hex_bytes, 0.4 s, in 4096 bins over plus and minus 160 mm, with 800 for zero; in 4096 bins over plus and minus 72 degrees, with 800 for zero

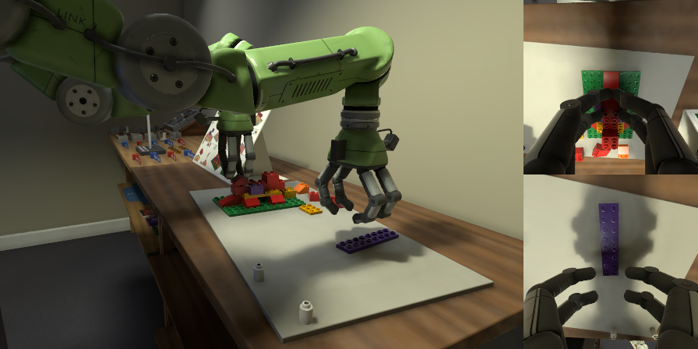R 154 203 550, 0 100 0, 54 0 -84, 36, tips 18 -26 131, 18 26 130, -18 26 131, -18 -26 131. L -60 176 777, 0 100 0, -41 0 91, 0, tips 18 8 146, 18 -5 146, -18 -19 145, -18 20 146. Base. Camera 1018, 0 23 97, 100 0 0

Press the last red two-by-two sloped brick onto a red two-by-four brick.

800800800800800800B698008008008008008008008008008008008008127FE864800800800FFF800800800800800800800800800800800800800800800
